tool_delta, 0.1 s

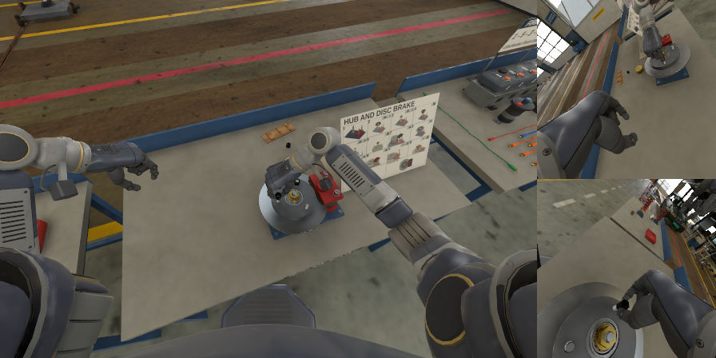R 32 599 323, -1 100 0, -97 -1 -25, 5, tips 15 33 124, 16 61 125, 7 45 63, -10 43 56, -22 41 51. L -306 445 279, 0 100 0, -71 0 -70, 16, tips 15 -25 124, 15 -69 125, 6 -43 74, -10 -40 66, -22 -39 59. Base. Head 0 57. Camera 756, 0 84 54, 100 0 0

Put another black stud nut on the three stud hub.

R501500507499500500495t502521492i503480492m500500500r500500500l501499500 L500500500500500500499t500500500i500500500m500500500r500500499l500500500 B500500500
